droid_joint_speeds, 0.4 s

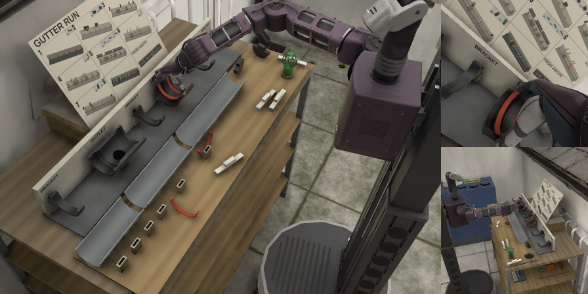R joints 95 24 -111 73 62 -60 78, 654 -113 107, 1 0 -100, 97 -26 0, 81, tips 11 -9 103, 18 93 102, 3 97 102, -10 97 98, -24 95 81. Torso joints 679. Base. Camera 187 924 1116, 18 -63 -75, -96 -29 2

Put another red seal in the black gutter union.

[-0.01, -0.01, 0.00, -0.01, -0.01, 0.01, 0.01, 0.00, 0.000, 0.000, 0.000, 0.000, 0.000, 0.000, 0.000, 0.000, 0.000, 0.000, 0.000, 0.000, 0.000, 0.000, 0.000, 0.000, 0.000, 0.000, 0.000]
